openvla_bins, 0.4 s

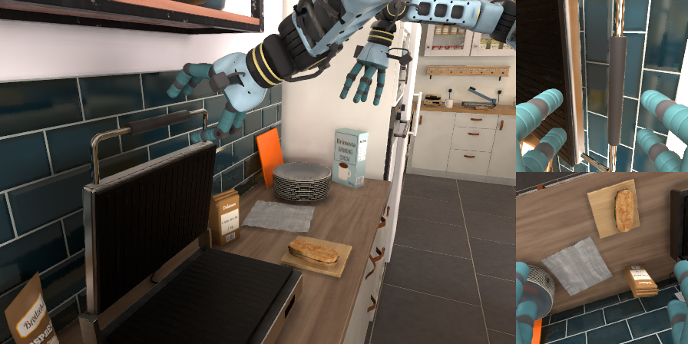R 269 -195 927, -24 92 31, -62 10 -78, 112, tips 19 -66 131, 19 66 131, -19 66 131, -19 -66 131. L -105 -98 577, -79 35 51, -45 -89 -8, 61, tips 19 39 131, 19 -39 131, -19 -39 131, -19 38 131. Camera 540, -1 -95 -31

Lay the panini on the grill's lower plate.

117 228 160 107 135 138 255 128 128 128 128 128 128 128 128 128 128 128 128 128 128 128 128 128 128 141 128 128 128 128 128 128 128 128 128 128 128 128
